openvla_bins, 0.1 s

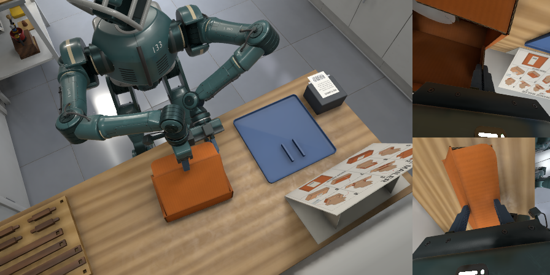R -74 70 1004, 7 57 82, -36 -75 55, 56. L 36 66 1069, 38 92 -4, 91 -36 20, 2. Base. Camera 1121, -3 -46 -89

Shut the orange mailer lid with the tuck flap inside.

128 128 128 128 128 128 128 127 126 128 127 129 129 97 128 128 128
